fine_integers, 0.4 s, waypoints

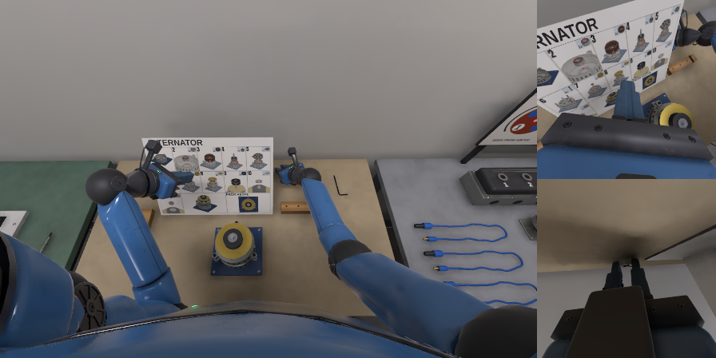R 675 0 19, 60 44 -67, -60 80 0, 18. L 456 264 267, 59 -38 -71, -53 -85 1, 0. Base. Camera 99 6 849, 53 4 -84, 8 -100 0
67459,-6,1880,-7320,22074,3196,1816,45608,26404,26667,26155,-7522,10733,0,0,0,0

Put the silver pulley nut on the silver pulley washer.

65396,-3658,7006,-7323,22073,3202,0,45616,26381,26670,26156,-7524,10732,19,-5,8,1
